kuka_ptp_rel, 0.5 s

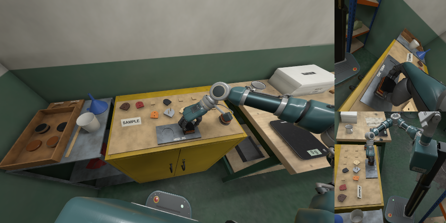R joints 91 43 -103 103 121 -59 -65, 441 -38 73, -1 -2 -100, -38 92 -1, 38, tips 15 20 124, 24 73 125, 6 73 125, -10 43 56, -22 42 51. Torso joints 742. Base. Head 12 51. Camera 129 12 558, 62 13 -78, 20 -98 0

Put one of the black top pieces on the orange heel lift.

GRIP(40.7)
SET_thumb({thumb_x -2.4, thumb_y -29.3, thumb_z 8.2})
SET_index({index_x 1.2, index_y 17.6, index_z 4.0})
SET_middle({middle_x 0.4, middle_y 15.4, middle_z 4.8})
